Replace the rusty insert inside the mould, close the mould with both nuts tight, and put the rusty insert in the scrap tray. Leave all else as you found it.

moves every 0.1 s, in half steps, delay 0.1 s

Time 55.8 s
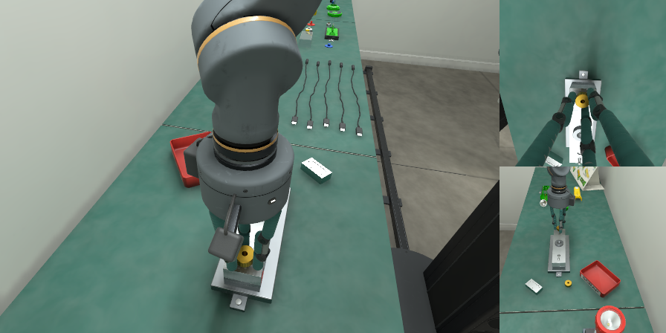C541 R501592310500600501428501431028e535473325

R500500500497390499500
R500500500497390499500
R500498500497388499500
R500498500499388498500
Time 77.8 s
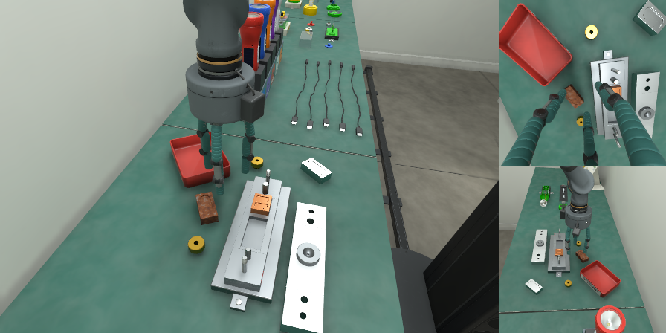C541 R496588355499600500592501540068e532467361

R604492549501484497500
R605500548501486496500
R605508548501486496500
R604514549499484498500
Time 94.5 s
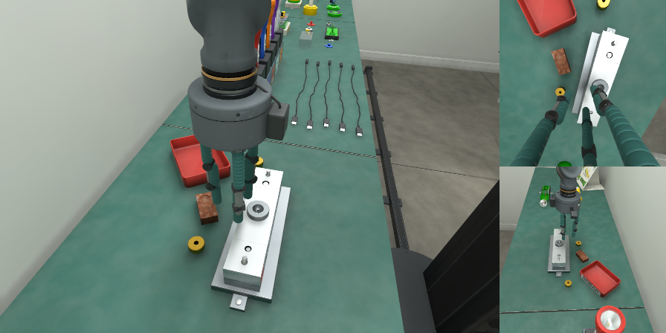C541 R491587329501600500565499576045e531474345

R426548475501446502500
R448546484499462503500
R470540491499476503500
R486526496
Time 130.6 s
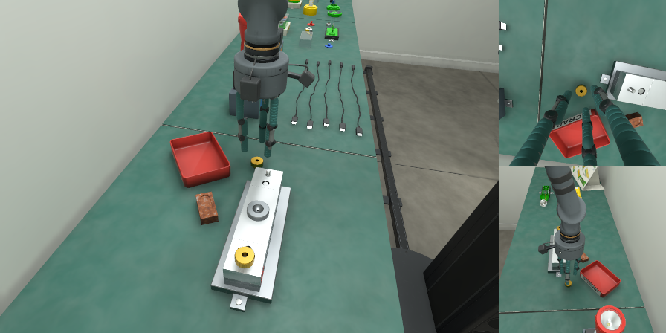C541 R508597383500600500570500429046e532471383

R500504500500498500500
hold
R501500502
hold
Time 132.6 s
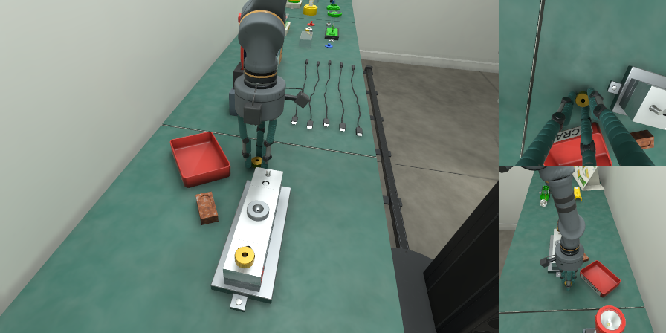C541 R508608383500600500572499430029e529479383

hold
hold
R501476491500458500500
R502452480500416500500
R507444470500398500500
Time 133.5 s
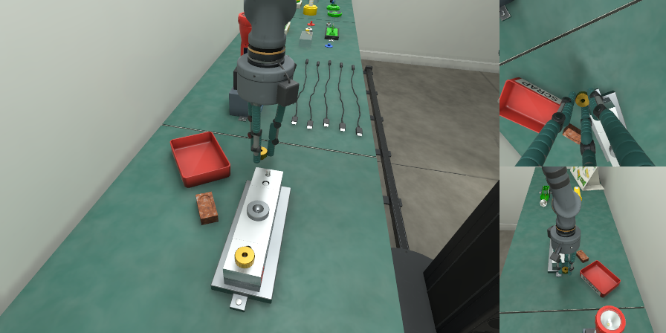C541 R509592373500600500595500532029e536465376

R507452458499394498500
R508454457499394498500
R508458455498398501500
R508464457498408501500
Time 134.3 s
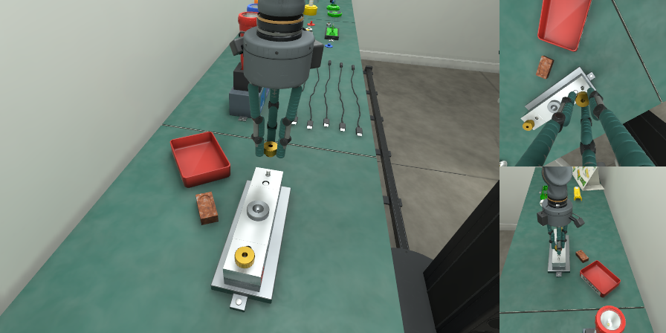C541 R512579358501600500510500599029e543456367

hold
hold
hold
R500522500
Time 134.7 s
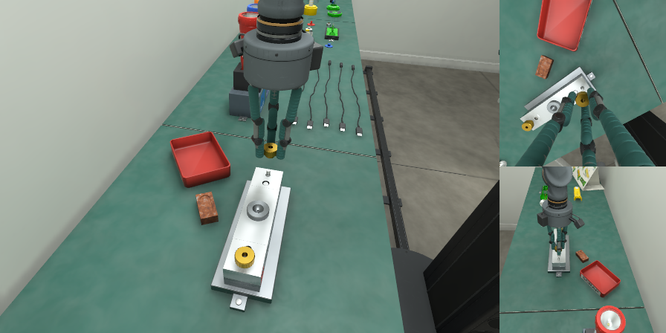C541 R512579358500600500510500599029e543456367

R500542500
R498544501
R498534501
R500524500
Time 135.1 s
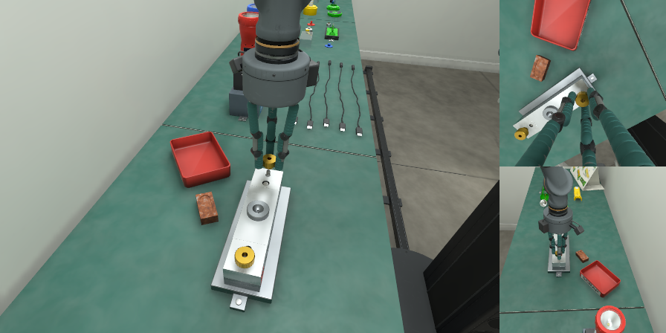C541 R512588358501600500510500599029e539462366

R502514499
R500506500
hold
hold
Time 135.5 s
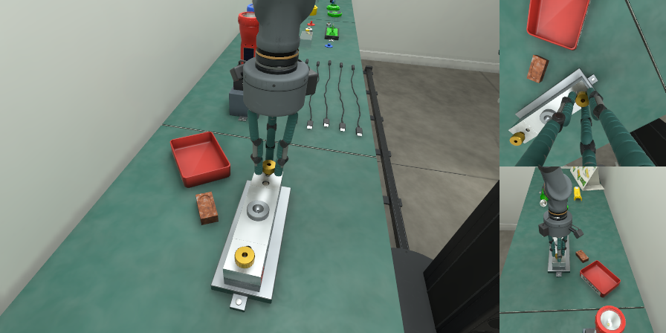C541 R512590358500600500511500599029e538464366

hold
R500504500
R500508500500508500500
R500506500501546502500
R500504500500586500500
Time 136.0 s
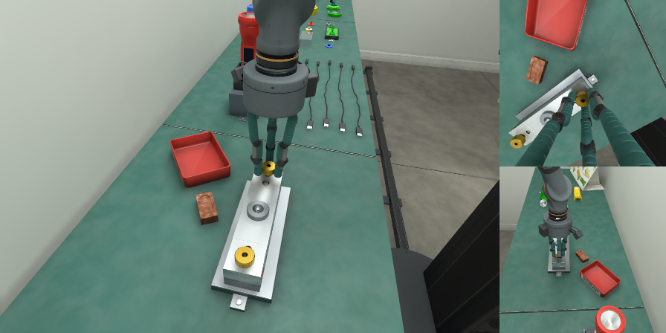C541 R512591358500600500524500597029e538464366

R500504500500606500500
R500504500502610499500
R500504500502610499500
R500504500502610499500
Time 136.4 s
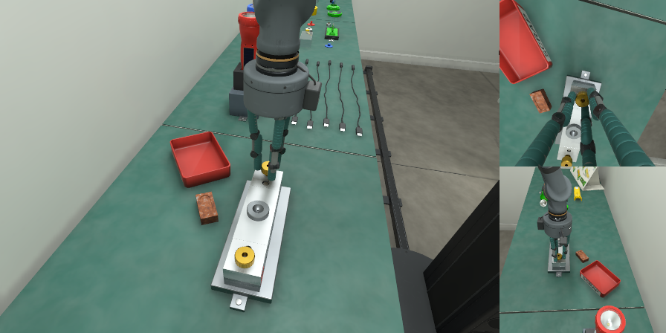C541 R512591358500600500587500550029e537464365

R500504500502610499500
R500504500502610499500
R500504500502610499500
R500504500502610499500
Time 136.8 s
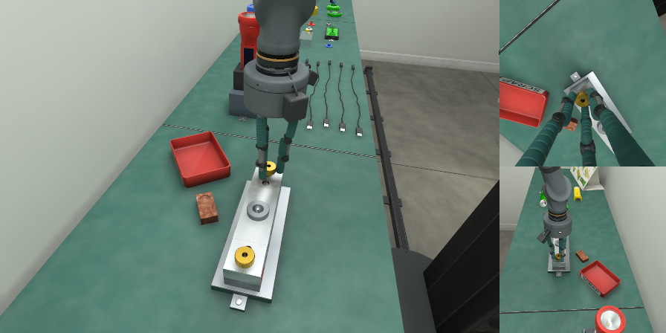C541 R512591358500600500596500471029e536463364

R500504500502610499500
R500504500502610499500
R500504500502612499500
R500504500500610500500
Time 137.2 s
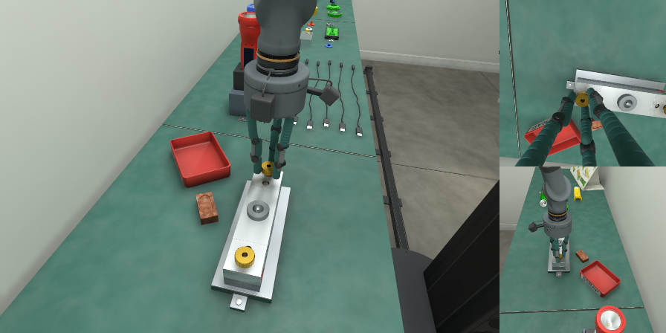C541 R512591358500600500544500410029e535463363

R500504500500610500500
R500504500500610500500
R500504500500612500500
R500504500502610499500
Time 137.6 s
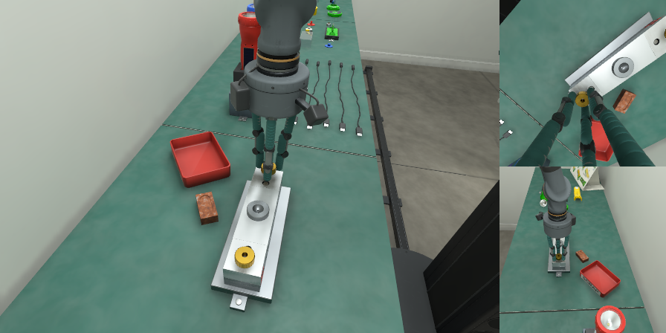C541 R512591358500600500464500407029e534463362

R500504500502612499500
R500504500500610500500
R500504500500610500500
R500504500500610500500
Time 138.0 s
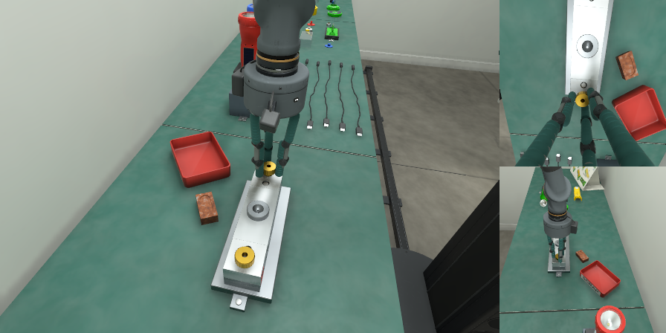C541 R512591358500600500407500463029e533462361

R500504500500610500500
R500504500502610499500
R500504500502610499500
R500504500500612500500
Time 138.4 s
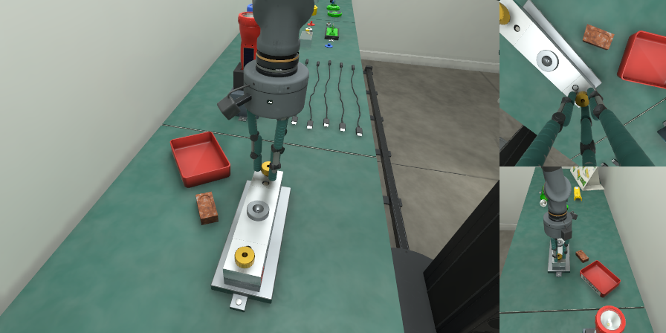C541 R512591358500600500409500542029e533462360

R500504500500612500500
R500504500502596499510
R500504500500520500509
R500502500500438500500
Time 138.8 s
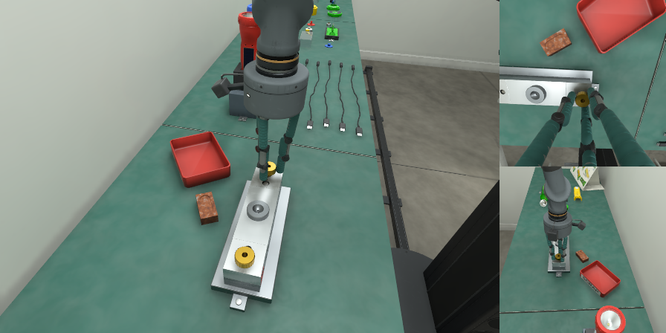C541 R512591358500600500445500583037e532462360

R501498502500398500500
R500498500500390500500
R500500500500388500500
R500500500497390499500
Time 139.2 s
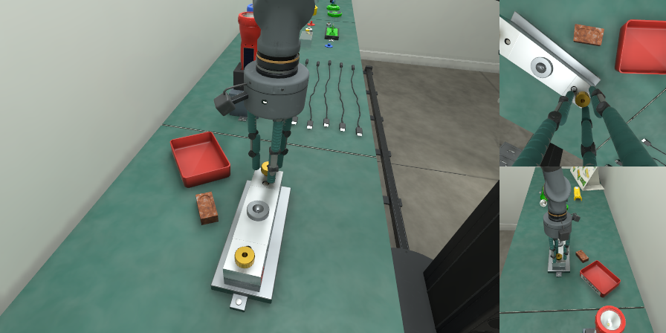C541 R512591358500600501402500519038e533462360

R500500500497390499500
R500500500500392500500
R500500500500392500500
R500500500500390500500e508504510
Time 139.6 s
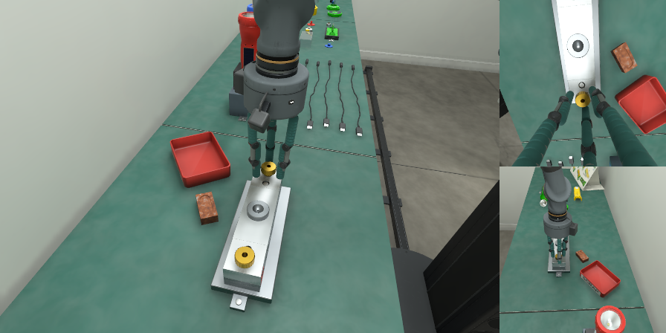C541 R512591358500600501419500441038e533462361

R500500500497390499500
R501500502497390499500
R500500500497392499500
R499500498500390500500
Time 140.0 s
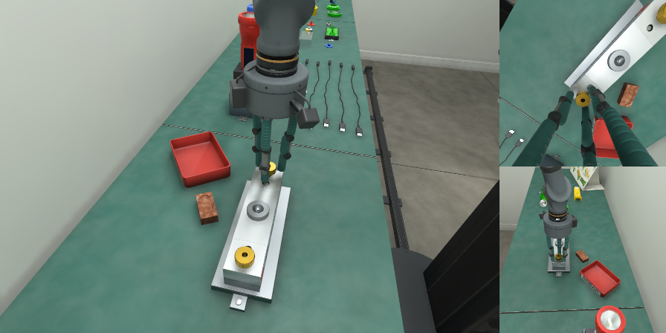C541 R512591358500600500488500401038e535463363

R499500498500390500500
R500500500500390500500
R501500502497390499500
R501500502497390499500
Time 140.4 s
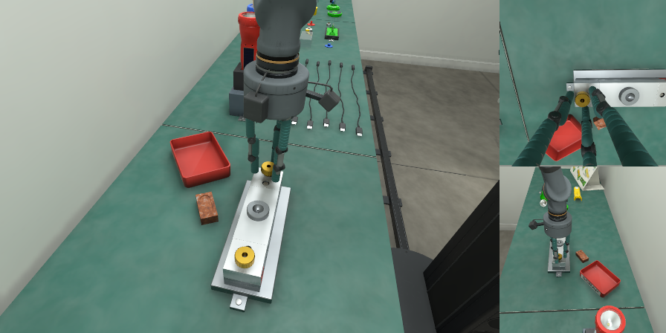C541 R512591358500600500565500424038e536464364

R500500500500390500500
R499500498500392500500
R500500500500392500500
R500500500500390500500
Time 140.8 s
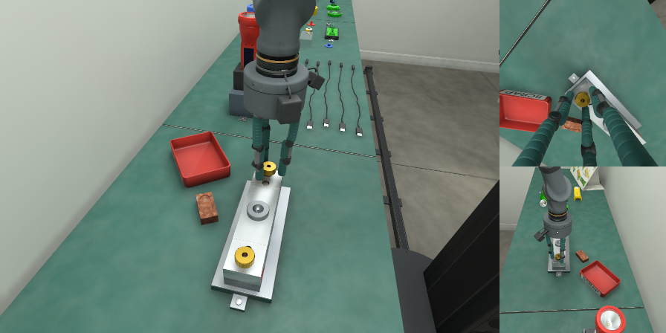C541 R512591358500600500600500495038e537464365

R500500500500390500500
R500498500499398498482
R500498500499430498500
hold
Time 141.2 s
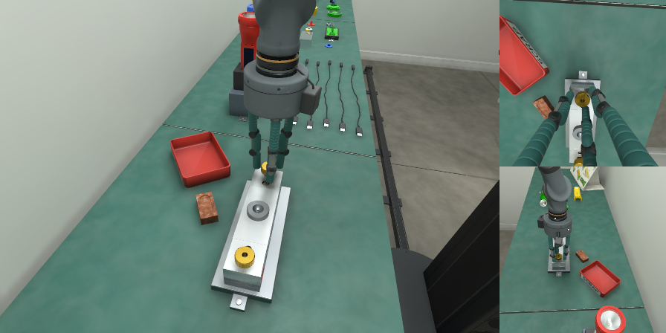C541 R512591358500600500579499561034e537464365

R500502500500534500500
R500502500501584502500
R500502500501608502500
R500502500500612500500
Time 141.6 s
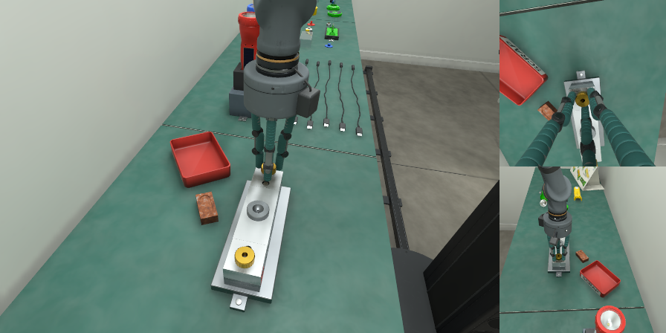C541 R512591358500600500599500517029e537464365

R500502500500612500500
R500500500500610500500
R500500500500610500500
R500500500500612500500
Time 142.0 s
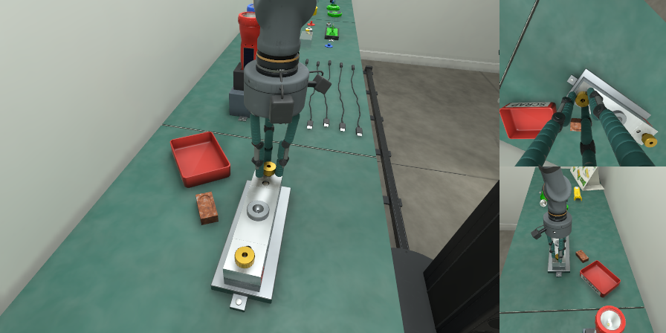C541 R512591358500600500579500439029e536463364

R500500500500612500500
R500500500502610499500
R500500500502610499500
R500500500500610500500
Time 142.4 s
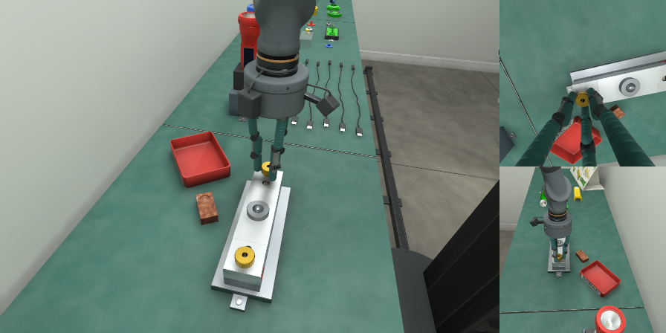C541 R512591358500600500507500400029e535463363

R500500500500610500500
R500500500502612499500
R500500500500612500500
R500500500500612500500
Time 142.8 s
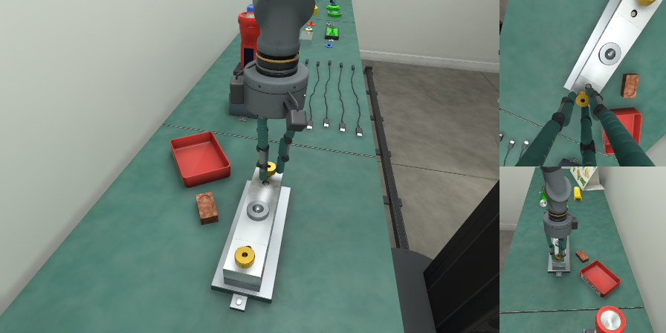C541 R512591358500600500431500427029e534462362

R500500500502610499500
R500500500502612499500
R500500500502610499500
R500500500502610499500
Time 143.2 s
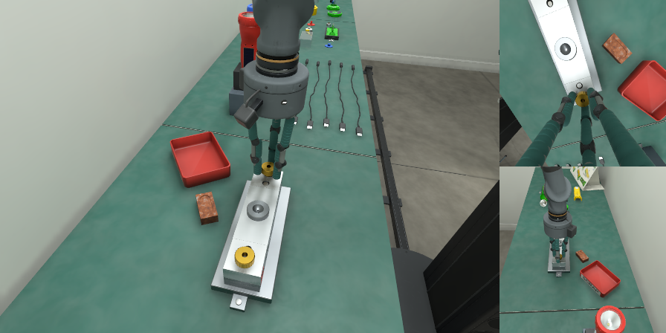C541 R512591358500600500400500502029e533462361

R500500500502612499500
R500500500502612499500
R500500500502610499500
R500500500502602499500
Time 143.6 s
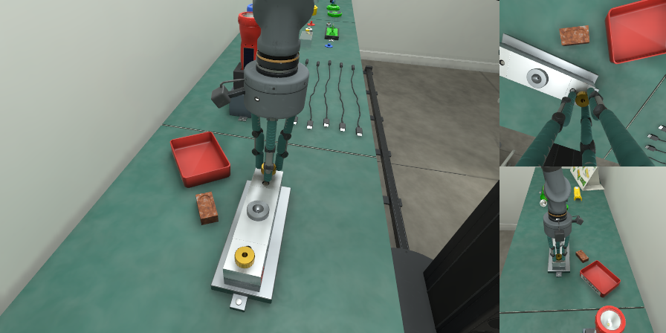C541 R512591358500600500434500575029e533462360

R500500500502564499500
R500500500500524500500
hold
hold
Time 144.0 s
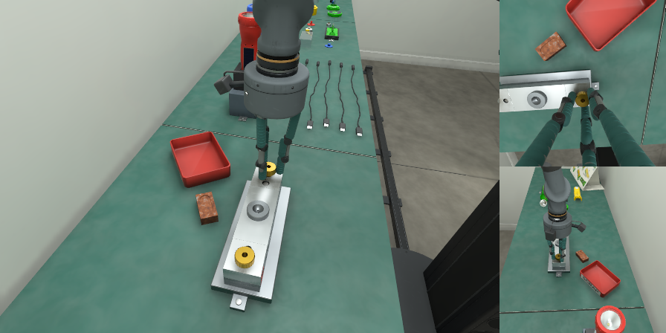C541 R512591358500600500458500591029e533462360

R500500500500454500510
R500500500500408500509
R500500500500390500500
R500500500500390500500
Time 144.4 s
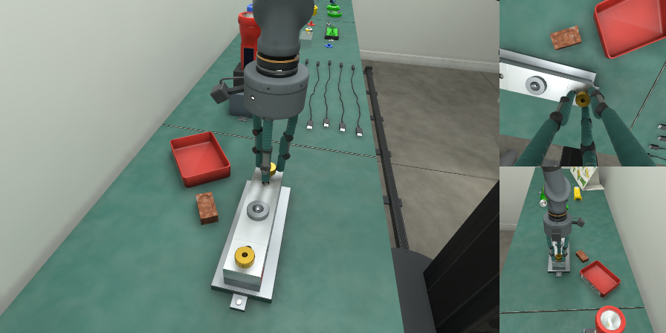C541 R512591358500600500417500556038e533462360

R500500500499392498500
R500500500499390498500
R500500500498390501500
R500500500498390501500
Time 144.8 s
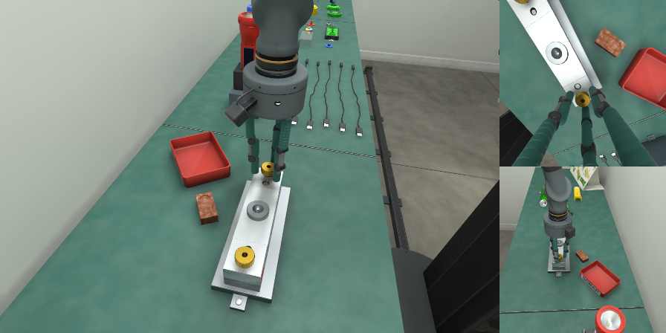C541 R512591358500600500402500478038e533462361

R500500500500392500500
R500500500500390500500
R500500500497390499500
R500500500497392499500
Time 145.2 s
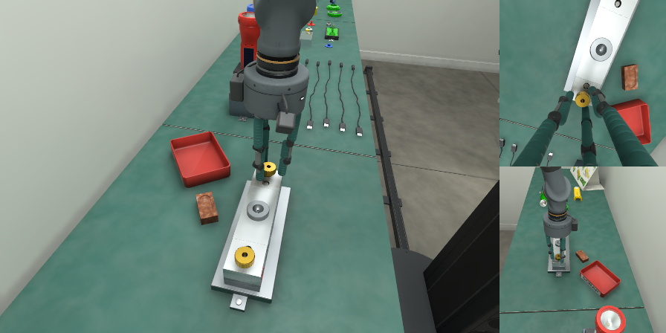C541 R512591358500600500449500414038e534463362

R500500500500390500500
R500500500500390500500
R500500500500390500500
R500500500499390498500
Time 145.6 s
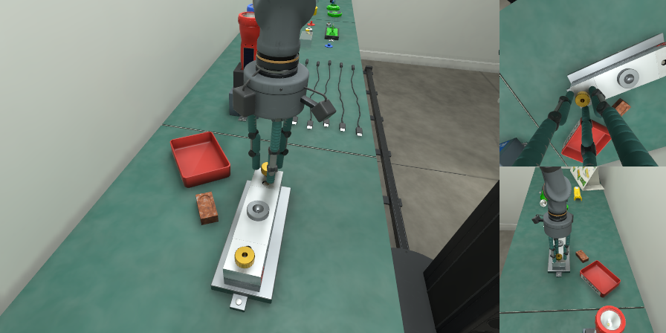C541 R512591358500600500529500404038e535463363

R500500500499392498500e512506511
R500500500498392501500
R503500501498390501500
R500500500499390498500
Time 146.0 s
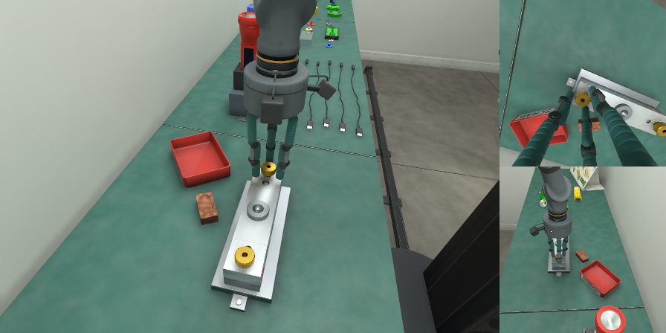C541 R512591358500600500590500456038e537464365

R499502498499390498500
R500502500500392500500
R501500502498392501500
R500498500498390501500
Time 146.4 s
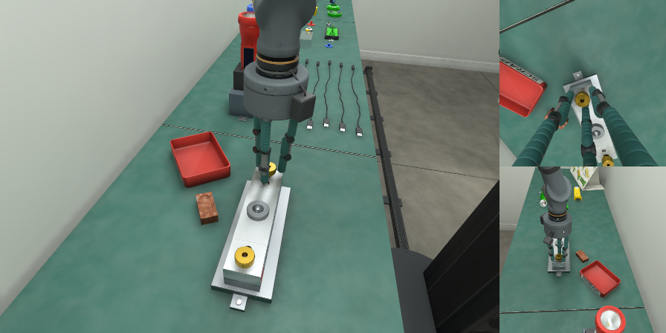C541 R512591358500600500594500535038e537465365

R499500498500388500500
R500500500500396500482
R500500500500430500500
hold
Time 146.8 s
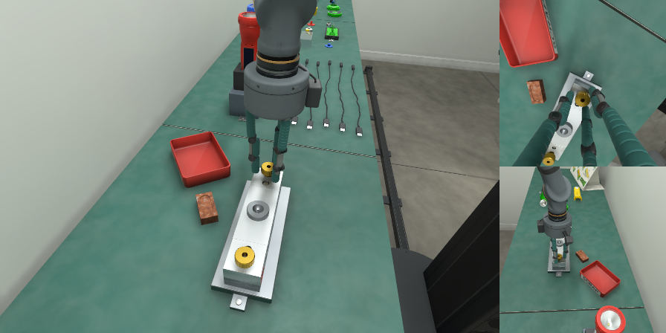C541 R512591358500600500548500588031e538465366

R500500500500534500500
R500500500500584500500
R500500500500608500500
R500500500500612500500
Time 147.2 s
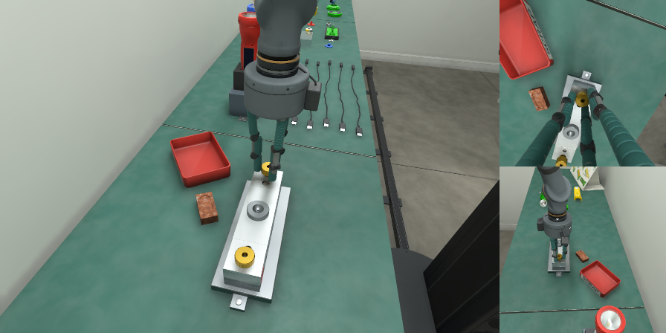C541 R512591358500600500583500555029e538465366

R500500500500610500500
R500500500500612500500
R500500500500612500500
R500500500500610500500
